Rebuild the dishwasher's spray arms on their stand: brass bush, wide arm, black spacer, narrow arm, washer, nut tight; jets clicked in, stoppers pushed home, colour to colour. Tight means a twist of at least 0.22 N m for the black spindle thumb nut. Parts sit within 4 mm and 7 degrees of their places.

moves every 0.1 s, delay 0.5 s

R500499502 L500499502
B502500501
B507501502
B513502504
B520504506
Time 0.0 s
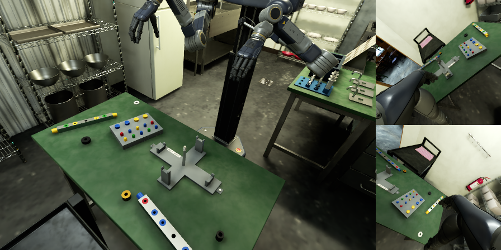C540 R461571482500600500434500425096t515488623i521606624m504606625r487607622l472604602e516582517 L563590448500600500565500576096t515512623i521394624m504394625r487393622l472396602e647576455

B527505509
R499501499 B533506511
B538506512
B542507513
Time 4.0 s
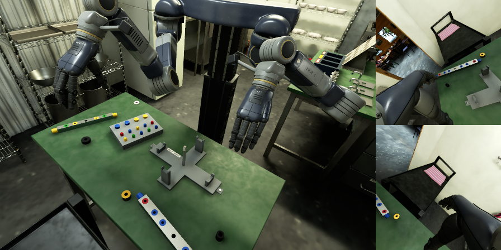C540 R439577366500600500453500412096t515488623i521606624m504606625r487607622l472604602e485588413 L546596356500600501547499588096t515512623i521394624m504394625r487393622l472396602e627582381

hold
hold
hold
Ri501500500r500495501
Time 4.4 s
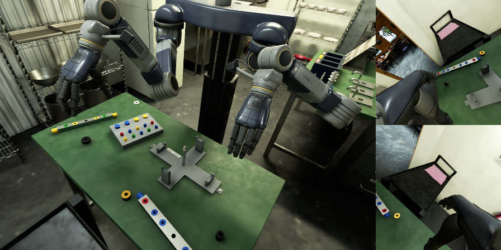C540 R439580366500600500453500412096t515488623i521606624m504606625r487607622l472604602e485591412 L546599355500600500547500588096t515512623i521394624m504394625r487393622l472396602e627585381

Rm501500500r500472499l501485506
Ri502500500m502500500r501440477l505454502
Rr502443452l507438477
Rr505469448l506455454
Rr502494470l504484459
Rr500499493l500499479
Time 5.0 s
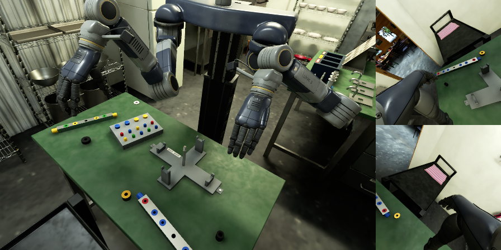C540 R439580366500600500453500412096t515488623i522605624m504606625r487596623l472601604e485591412 L546599355500600501547499588096t515512623i521394624m504394625r487393622l472396602e627585381

Rr500500498l501500497
R499499502r500500497l501500498
R498497501499500501500
R497494498497500502500r500500499e495500500
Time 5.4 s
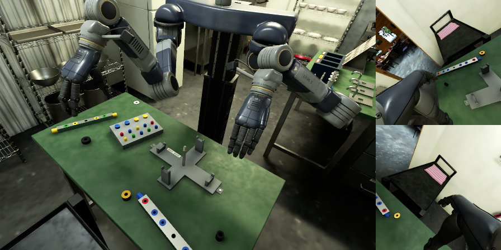C540 R439580366500600500453500412096t515488623i523606624m506606625r490540569l478538566e485591412 L546599356500600501547499588096t515512623i521394624m504394625r487393622l472396602e627585381

R496489495495501503500e491502501
R496485492493501504500e487501501
R495481490492501505500e484502501
R496478487490501506500e481502502
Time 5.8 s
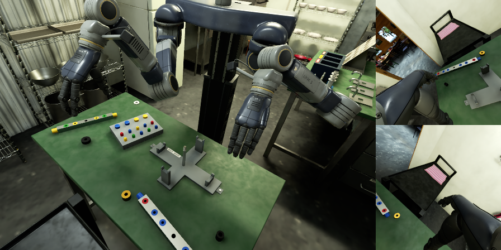C540 R439580366499600500453500412096t515488623i523606624m506606625r490540566l479539561e485591412 L546599356500600500547499588096t515512623i521394624m504394625r487393622l472396602e627585381

R498476485489500506500e478502503
R500476484488498506500e475502504
R503477483488497506500e472504506
R508481482489497505500e471504508
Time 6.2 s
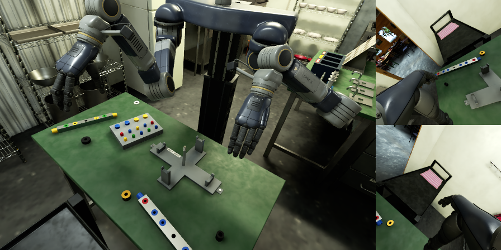C540 R437574362494600492452490413096t515488623i523606624m506606625r490540566l479539560e482591413 L546599356500600500547500588096t515512623i521394624m504394625r487393622l472396602e627585381

R512486481490496504500e470504510
R515493480491494503500e468503512
R517501481493493501500e467503514
R518511483495492498500e468503516
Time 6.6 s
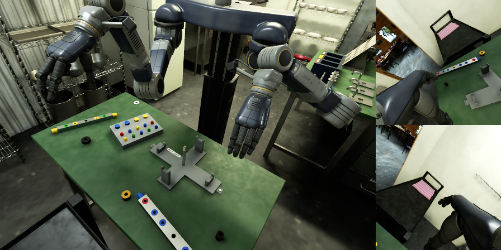C540 R437562353483595474456469416096t515488623i523606624m506606625r490540566l479539560e469592415 L546599356500600500547500588096t515512623i521394624m504394625r487393622l472396602e627585381

R519520485498492496500e469503518
R518529487500493494500e470502519
R517537491502494491500e471501520
R514543495505495489500e473501521
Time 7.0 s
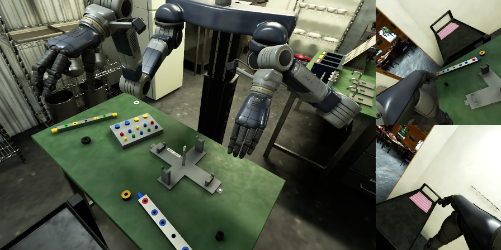C540 R443559343481590460465456417096t515488623i523606624m506606625r490540566l479539560e455593420 L546599356500600500547500588096t515512623i521394624m504394625r487393622l472396602e627585381

R511546500507497488500e476500521
R508548504507498487500e478500521
R506548507508499487500e480500520
R503546509509501487500e483499518
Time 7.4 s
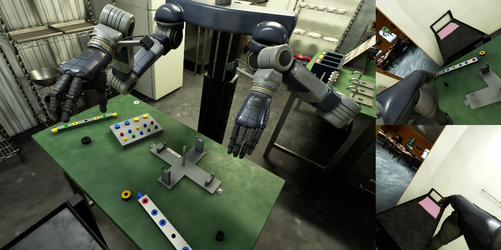C540 R452572336494591459470459414096t515488623i523606624m506606625r490540566l479539560e442594428 L546599356500600501547500588096t515512623i521394624m504394625r487393622l472396602e627585381

R501542511508503487500e486499517
R501537512507503489500e488500516
R500531511507503490500e491499512
R499524510506503492500e493499509
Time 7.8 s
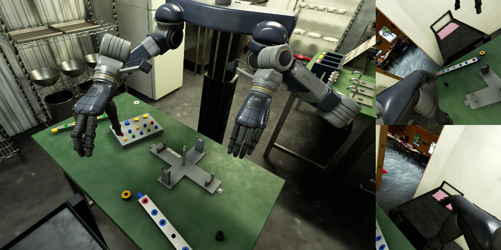C540 R457594337512595470466476409096t515488623i523606624m506606625r490540566l479539560e432594437 L546599356500600500547500588096t515512623i521394624m504394625r487393622l472396602e627585381

R499518508504502494500e495499507
R500511506503501496500e497499504
R500504504e499499501
hold
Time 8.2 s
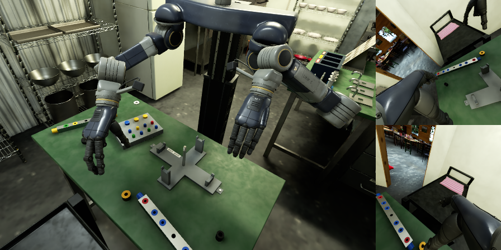C540 R458609341526594479460491409096t515488623i523606624m506606625r490540566l479539560e427594443 L546599356500600500547499588096t515512623i521394624m504394625r487393622l472396602e627585381

hold
hold
hold
hold
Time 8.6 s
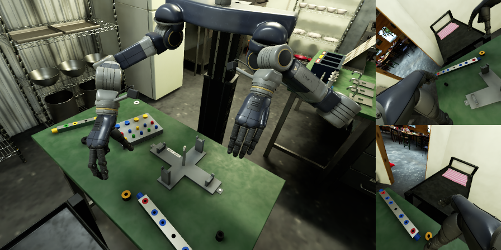C540 R458617344534593484457500410096t515488623i523606624m506606625r490540566l479539560e425594447 L546599356500600500547500588096t515512623i521394624m504394625r487393622l472396602e627585381

R500499502
hold
R500499502
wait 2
R500503501t500508501i500489501m500492500
R500508501t500512501i500485501m500488500
R500516502t500513501i500487500m500488500
R500525502t500512500i501489500m500488500
R500534501t500512500i501495500m500488500
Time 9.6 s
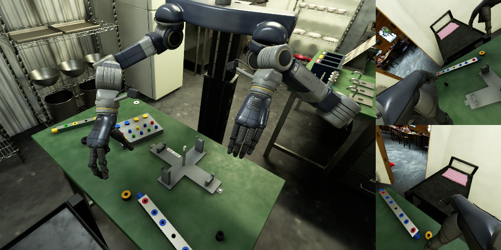C540 R458616344534593484457500410096t515488623i523606624m506606625r490540566l479539560e424594447 L546599356500600500547499588096t515512623i521394624m504394625r487393622l472396602e627585381

R500540501t500505500i500495500m500495500e506518507
R500542501t500505500i500497500m500495500e506517507
R500542501t500510500i499494500m500495500r500500499l500500499e508517506
R500536502t500502500i500499500m500497500r499500500e508515505
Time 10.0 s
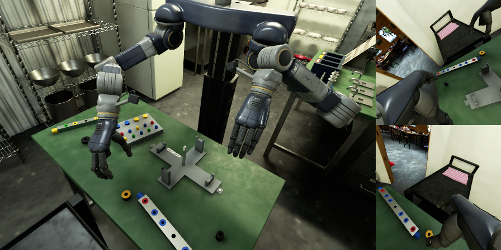C540 R458624345534593484457500410072t515503624i523588625m506592625r490540566l479539560e426598449 L546599356500600500547499588096t515512623i521394624m504394625r487393622l472396602e627585381

R500529502t500510499i500494500m500494499r500500499l500500499e507512504
R499521501t500496500i500501500m501501500r500500501e505508502
R500513501t500496500
R500508501
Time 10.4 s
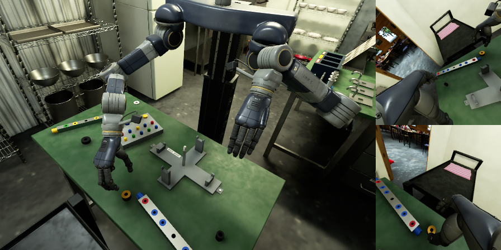C540 R458642344534593484457500410056t515512624i524582625m506583625r490540566l479539560e429606452 L546599356500600500547499588096t515512623i521394624m504394625r487393622l472396602e627585381

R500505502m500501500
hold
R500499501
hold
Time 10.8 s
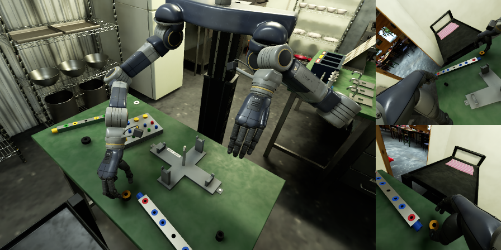C540 R458652344534593484457500410053t515513624i523581625m507582625r490540566l479539559e431610453 L546599356500600500547500588096t515512623i521394624m504394625r487393622l472396602e627585381

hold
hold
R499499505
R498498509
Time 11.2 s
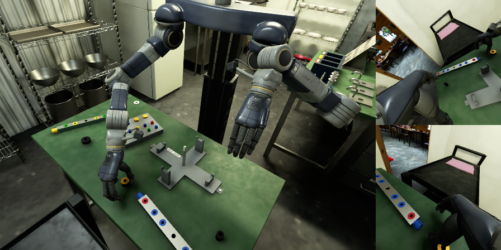C540 R458654345534593484457500410056t515511624i523582625m507582625r490540567l479539559e431611453 L546599356500600500547499588096t515512623i521394624m504394625r487393622l472396602e627585381

R496497514
R494497518500501500500
R493498521
R494499521
R495500517e496502515
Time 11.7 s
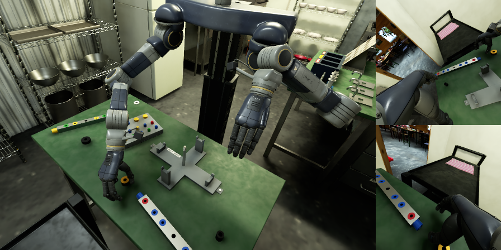C540 R458654346534593484457500410056t515511624i523582625m507582625r490540567l479539559e431611455 L546599355500600501547499588096t515512623i521394624m504394625r487393622l472396602e627585381

R496501513
R497501509
R498501506
hold
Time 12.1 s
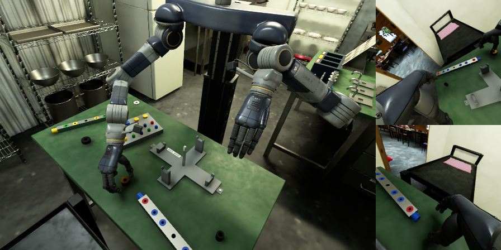C540 R455653353533593483456500410056t515511624i523582625m507582625r490540567l479539559e430614463 L546599356500600500547499588096t515512623i521394624m504394625r487393622l472396602e627585381

R500499502
hold
hold
R500508503t500505500i500496500m500496500
